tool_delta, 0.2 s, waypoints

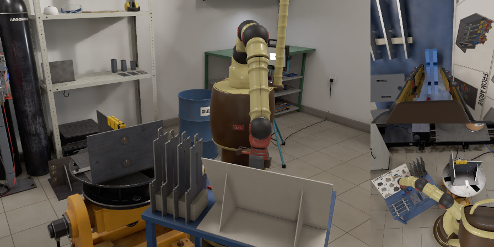R 273 736 1194, 0 100 0, -45 0 -89, 47. Base. Camera 1439, 0 34 94, 100 1 0

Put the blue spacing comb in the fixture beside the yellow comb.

R500500504500500500500 B500500500
